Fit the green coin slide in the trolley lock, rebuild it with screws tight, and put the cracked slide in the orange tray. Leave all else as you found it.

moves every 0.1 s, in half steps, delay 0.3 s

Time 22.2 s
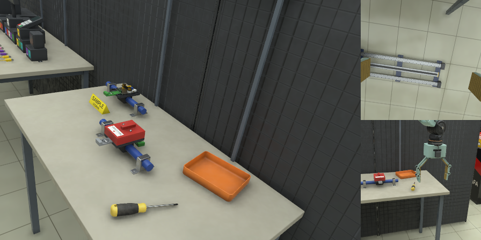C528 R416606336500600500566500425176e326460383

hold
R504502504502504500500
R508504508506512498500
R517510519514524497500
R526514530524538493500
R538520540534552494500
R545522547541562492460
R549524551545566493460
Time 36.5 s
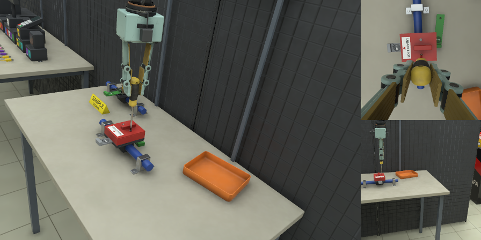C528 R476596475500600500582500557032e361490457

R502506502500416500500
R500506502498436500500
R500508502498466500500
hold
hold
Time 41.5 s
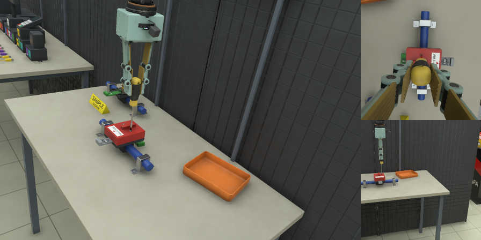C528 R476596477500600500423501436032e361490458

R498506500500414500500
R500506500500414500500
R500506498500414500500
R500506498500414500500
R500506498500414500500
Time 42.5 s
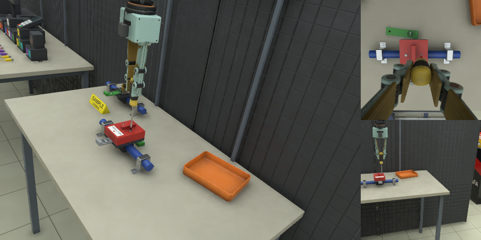C528 R476596476500600500561500421032e361490457

R502506500498414500500
R502506498500414500500
R502506498500414500500
R502506498500414500500
R502506500498414500500
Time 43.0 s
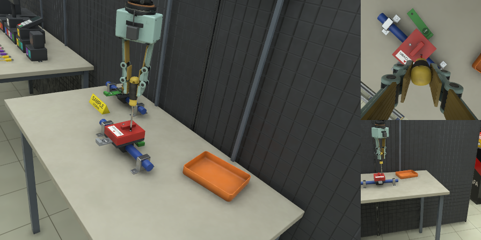C528 R476596476500600500599500485032e361490457

R502506500498414500500
R502506500498414500500
R504506500500414500500
R502506502500414500500
R502506502500414500500
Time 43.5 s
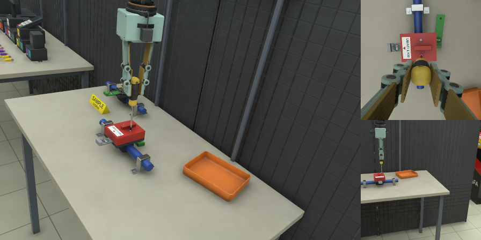C528 R476596476500600500582500558032e362490457

R502506502498414500500
R502506502500436500500
R500506500500468500500
R500506500
hold
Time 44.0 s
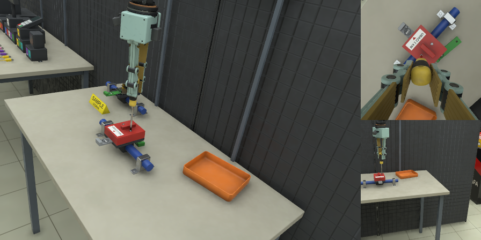C528 R477596476500600500519500598032e362491457

hold
R500500500
R500494500
R498490500500520500500
R498490500500554500500
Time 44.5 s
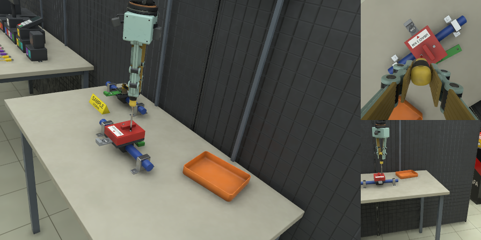C528 R477596476500600500505500600032e362491457

R498496500500576500500
R500500500500582500500
R498498500500582500500
R498498500500584500500
R498500500500584500500
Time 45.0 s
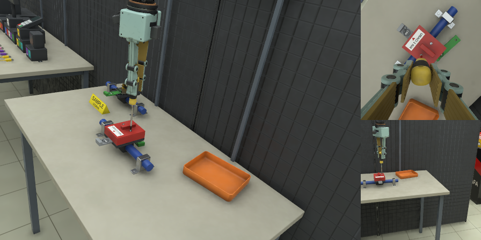C528 R477595476500600500537500593032e362490457

R500500500500584500500
R498500500500584500500
R498500502500584500500
R498500502500584500500
R498500502500582502500
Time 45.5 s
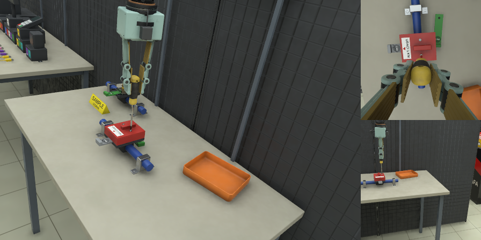C528 R476595476500600500591500541032e361490457

R498500500500582502500
R500500500500584500500
R500498502500584500500
R500498502500584500500
R500500502500584500500
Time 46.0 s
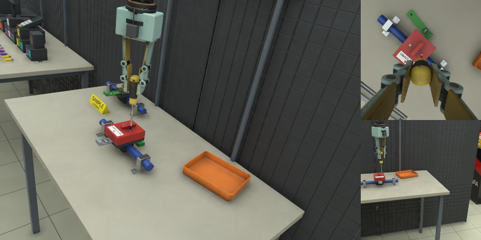C528 R476595476500600500594500467032e361490457

R500500502500584500500
R500500502500584500500
R500500502500582500500
R500500502500582500500
R502498502500584500500
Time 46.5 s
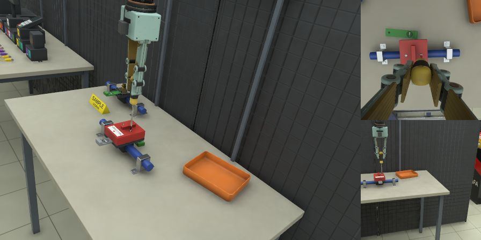C528 R476595476500600500544500410032e361489457

R502500500500584500500
R502500500500584500500
R502500500500584500500
R502498500500584500500
R502500500500584500500
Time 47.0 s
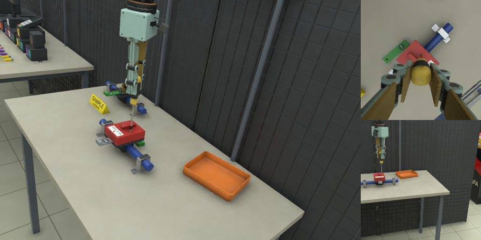C528 R476595477500600500470500405032e361490458

R500500500500584500500
R500500500500582500500
R502500500500582500500
R502500500500584498500
R502506500500568500500
